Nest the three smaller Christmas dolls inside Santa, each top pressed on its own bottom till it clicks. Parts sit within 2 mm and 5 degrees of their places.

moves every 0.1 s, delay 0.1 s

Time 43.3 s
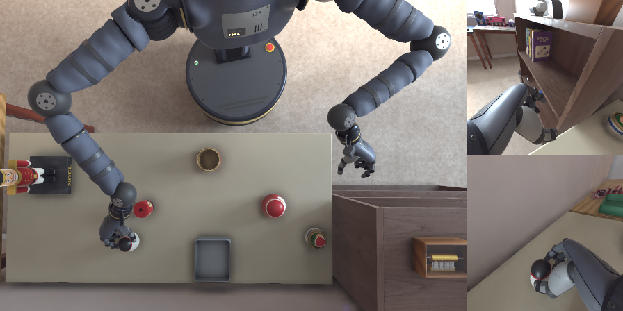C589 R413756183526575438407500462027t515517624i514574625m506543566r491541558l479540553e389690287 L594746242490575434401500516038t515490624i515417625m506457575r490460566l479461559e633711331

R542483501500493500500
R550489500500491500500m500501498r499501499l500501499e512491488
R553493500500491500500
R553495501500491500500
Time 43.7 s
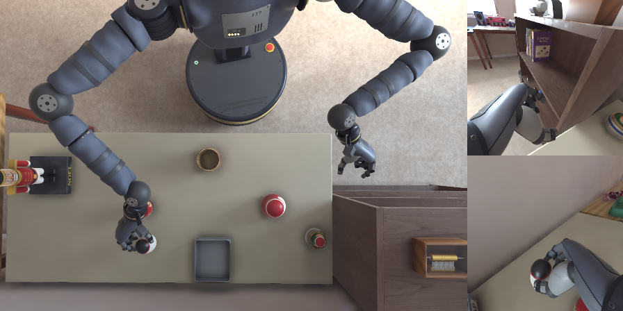C589 R431750183532575441412500452027t515517624i514574625m506544563r490542557l478541551e391687284 L594746242490575434401500516038t515490624i515417625m506457575r490460566l479461559e633711331

R553495501500491500500
R553494501500491500500
R554494500500490500500e522495483
R553494500500490500500e524494483
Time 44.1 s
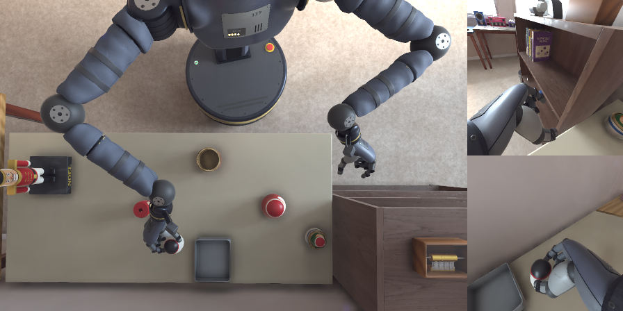C589 R454748184539575446419500441027t515517624i514574625m506544563r490542556l478542551e399686277 L594746242490575434401500516038t515490624i515417625m506457575r490460566l479461559e633711331

R553493500500491500500t500518496i503483496m500501500r500501499e525494484
R552492501500491499500
R552491501500491499500
R553492501500491500500
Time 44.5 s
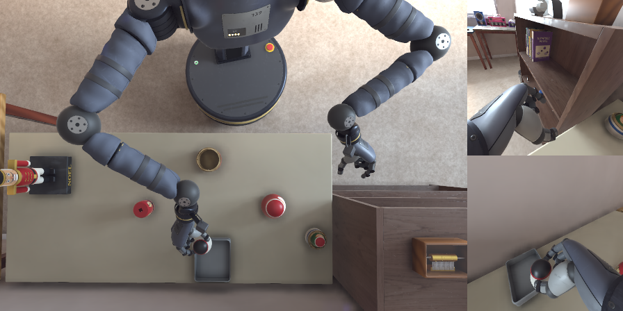C589 R477745185547574452428500430027t514517624i515574625m506545563r490543556l478542551e410684270 L594746242490575434401500516038t515490624i515417625m506457575r490460566l479461559e633711331

R553492501500491500500
R553492500500491500500e533496487
R553492500499491500500e535495488
R553492501499491500500
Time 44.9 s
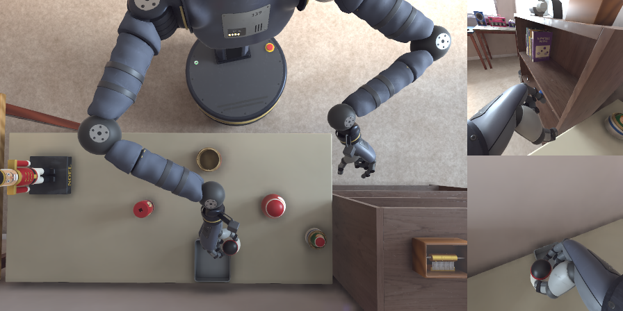C589 R500741185552575459438500421027t514517624i516574625m506545563r490543556l478542551e423682264 L594746242490575434401500516038t515490624i515417625m506457575r490460566l479461559e633711331

R553492501500491500500
R553492500500491500500
R552491500500491500500
R552491500500491499500
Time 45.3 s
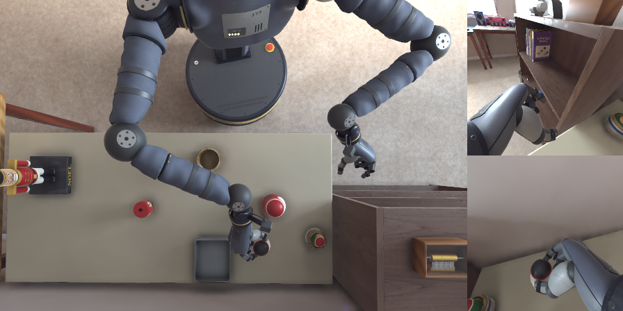C589 R523738185557575466449500414027t514517624i516574625m506545563r490543556l478542551e438682260 L594746242490575434401500516038t515490624i515417625m506457575r490460566l479461559e633711331

R553490499500491499500
R553490499500491500500
R553490499500491500500
R549493499499492500500
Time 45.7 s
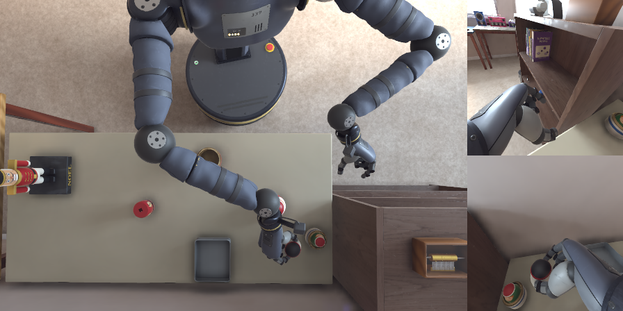C589 R546734185561575474461500408027t514517624i516574625m506545563r490543556l478542551e455683260 L594746242490575434401500516038t515490624i515417625m506457575r490460566l479461559e633711331

R543496499499493500500
R532499499500495500500
R520503499500497500500t502518497
R510504500
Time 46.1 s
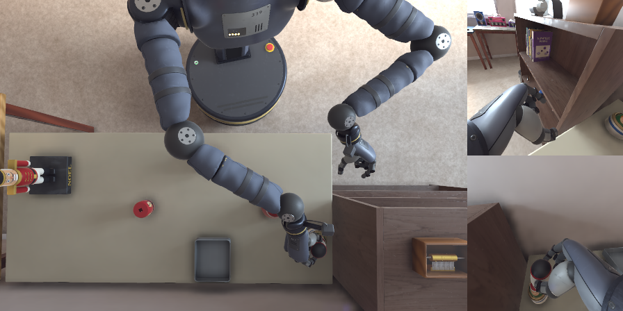C589 R563733185563575480470500405027t514517624i516574625m506545563r490543556l478542551e472686262 L594746242490575434401500516038t515490624i515417625m506457575r490460566l479461559e633711331

R504502500
R501501500
hold
hold
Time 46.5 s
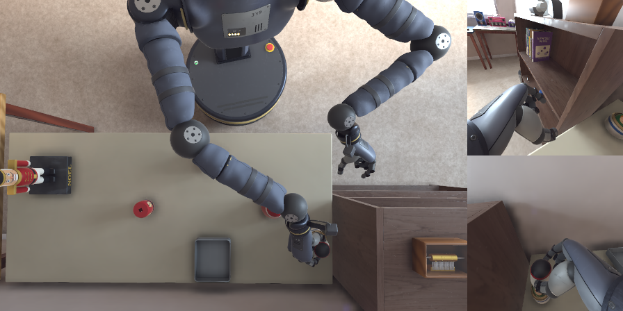C589 R565734185563575480471500404028t514517624i516574625m506545563r490543556l478542551e475687263 L594746242490575434401500516038t515490624i515417625m506457575r490460566l479461559e633711331

hold
R503502501
R507505501e506511502
R509512502e508517502
R508519501e510520503
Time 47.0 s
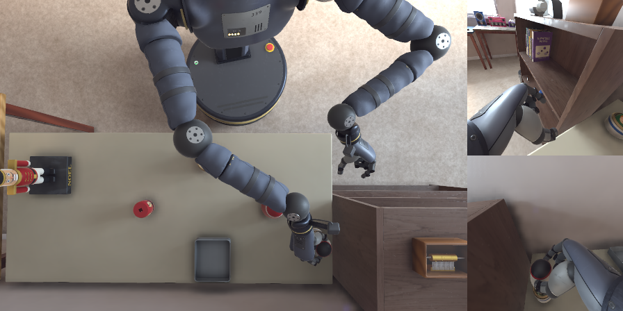C589 R567736186564575480471500404028t515517624i516574625m506545563r490543556l478542551e476689263 L594746242490575434401500516038t515490624i515417625m506457575r490460566l479461559e633711331

R506523501e507521504
R503524501e503523504
R500520500t503518497i501483497e501519503
R499515500e501514502 L500500500
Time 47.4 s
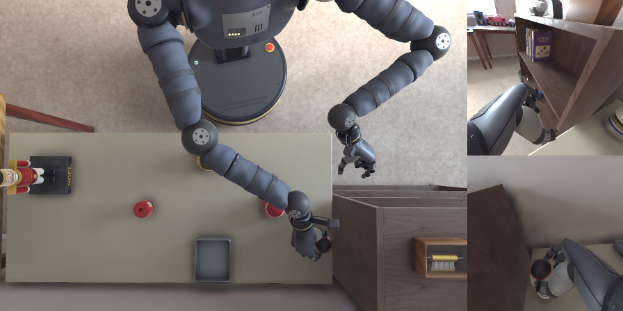C589 R569745186563575481471500404028t515517624i516574625m506545563r490543556l478542551e479698264 L594746242490575434401500516038t515490624i515417625m506457575r490460566l479461559e633711331

R500511500
R500511500
R500510500
R500510500
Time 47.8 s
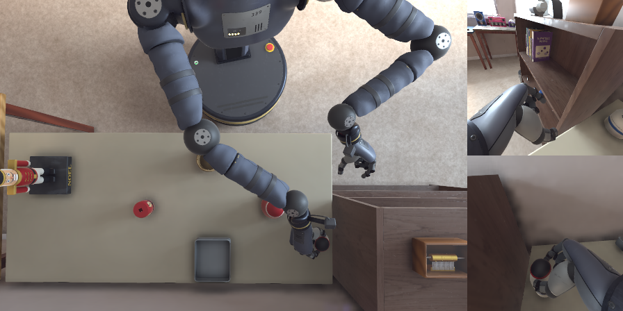C589 R569750186564574480471500404028t517517624i515574626m506545563r490543556l478542551e480703265 L594746242490575434401500516038t515490624i515417625m506457575r490460566l479461559e633711331

R500510500t499518496
R500508500
R500504499
R500498499t497518497
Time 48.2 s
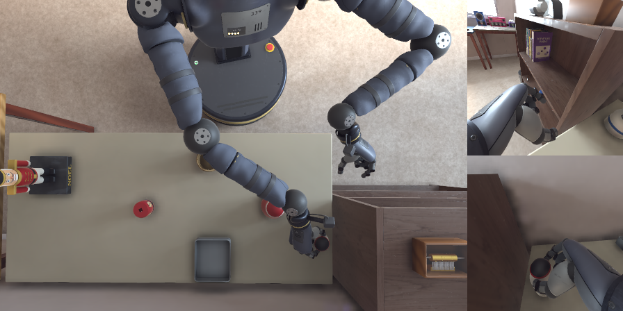C589 R569750186564574480471499404028t518517624i515574626m506545563r490543556l478542551e480704265 L594746242490575434401500516038t515490624i515417625m506457575r490460566l479461559e633711331

R500489500
R500479500
R500469500
R498467502
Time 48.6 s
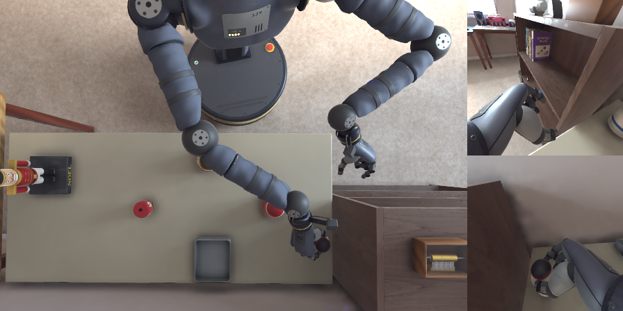C589 R569745186564575480471500404028t514517624i514574626m506545563r490543556l478542551e479701265 L594747241490575434401500516038t515490624i515417625m506457575r490460566l479461559e633711331

R493474505500499500500
R488483508500498500500
R487491508500498500500
R490496507
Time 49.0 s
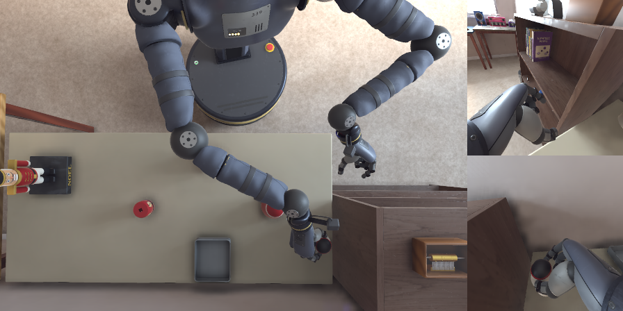C589 R566735188564575481472500404028t514517624i514574626m506545563r490543556l478542551e473695262 L594746242490575434401500516038t515490624i515417625m506457575r490460566l479461559e633711331

R495500504500499500500
hold
hold
hold
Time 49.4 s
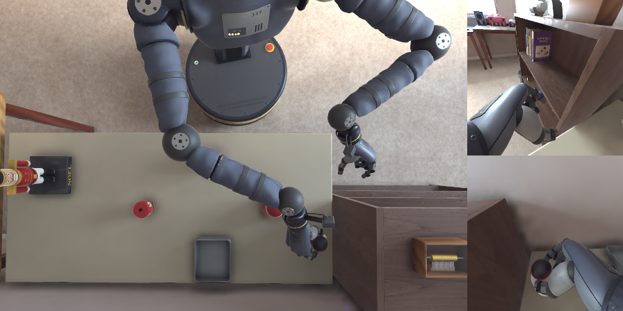C589 R564735190564575482473499404028t514517624i514574626m506545563r490543556l478542551e469694261 L594746242490575434401500516038t515490624i515417625m506457575r490460566l479461559e633711331

hold
hold
R496497504500499500500
R490494507
R480488512500497500500
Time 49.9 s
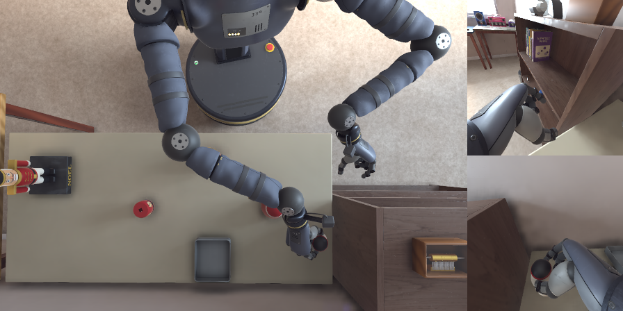C589 R563734190564575482474500404028t514517624i514574626m506545563r490543556l478542551e468694261 L594747242490575434401500516038t515490624i515417625m506457575r490460566l479461559e633711331

R473484518500496499500
R465482524501495499500
R460482528501493500500
R457482530500493500500
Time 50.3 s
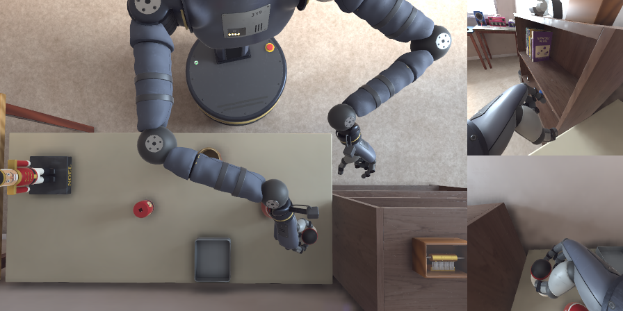C589 R553729197565574485478500402028t514517624i514574626m506545563r490543556l478542551e451690259 L594746242490575434401500516038t515490624i515417625m506457575r490460566l479461559e633711331

R457485531500493500500
R456488531501493500500
R456491531501492500500
R455495532501492500500
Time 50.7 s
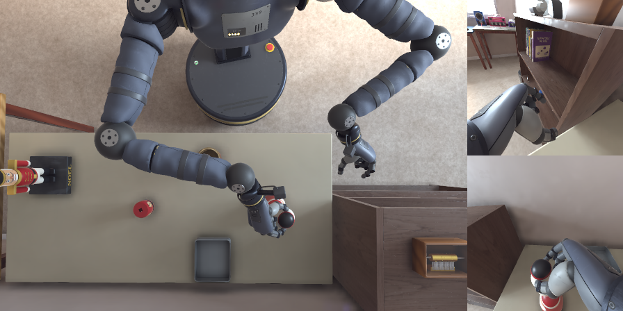C589 R534722210566574492488500401027t514517624i514574626m506545563r490543556l478542551e428686262 L594746242490575434401500516038t515490624i515417625m506457575r490460566l479461559e633711331

R455498532501492500500
R455501532501493500500
R455504532501493500500e451500533
R455505531501492500500e454499537
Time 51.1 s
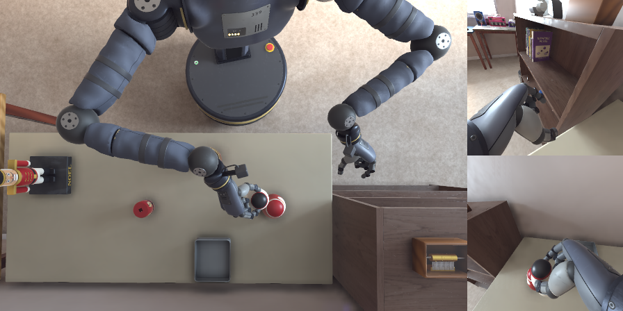C589 R515721224567574499498500400027t514517624i514574626m506545563r490543556l478542551e406687272 L594746242490575434401500516038t515490624i515417625m506457575r490460566l479461559e633711331

R455506531501492500500
R456507531501492500500
R457509531500493500500
R462510527500494500500
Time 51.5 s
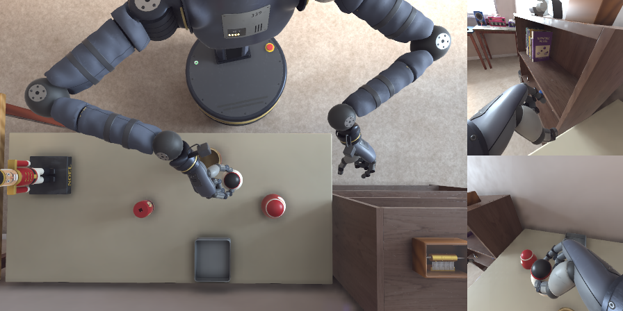C589 R496724237567574507509501400027t514517624i514574626m506545563r490543556l478542551e387688289 L594746242490575434401500516038t515490624i515417625m506457575r490460566l479461559e633711331

R469511523501495500500
R479510516501496500500
R489508509
R496505504t503518497i503482496
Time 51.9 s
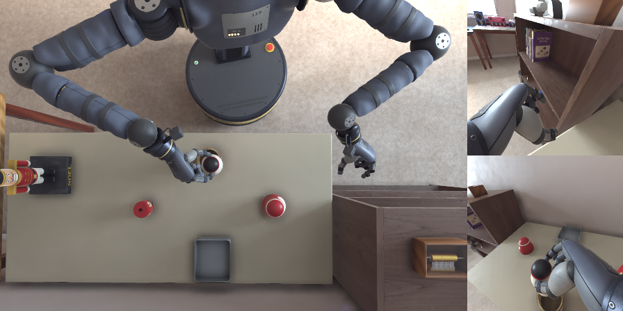C589 R482728247566574512516501401027t514517624i514574626m506545563r490543556l478542551e376691306 L594746242490575434401500516038t515490624i515417625m506457575r490460566l479461559e633711331

R498503501
hold
R500500500
hold
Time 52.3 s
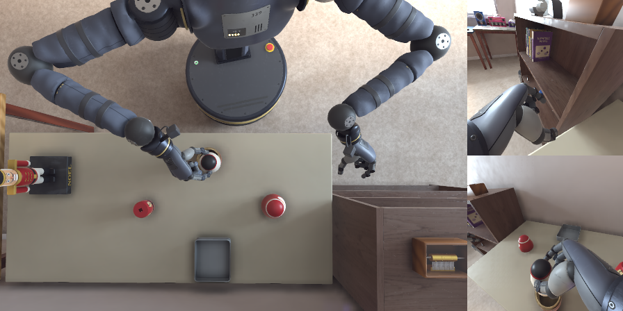C589 R481730248566574512516502401028t515517624i515574626m506545563r490543556l478542551e375691308 L594746242490575434401500516038t515490624i515417625m506457575r490460566l479461559e633711331

hold
R497501504
R494504507
R493510507
